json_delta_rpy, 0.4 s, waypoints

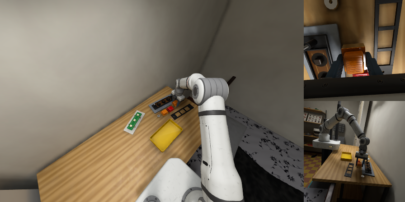R 528 453 932, 0 -1 -100, -21 -98 1, 45. Base. Head 45 50. Camera -22 203 1633, 46 45 -76, 71 -71 0

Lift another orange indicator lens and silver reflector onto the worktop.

{"arm": {"position": {"x": -1.0, "y": -12.6, "z": -26.0}, "rotation": {"roll": -0.1, "pitch": 0.1, "yaw": 0.5}, "grip": 0.37}, "head": {"pan": -0.6, "tilt": -0.2}}
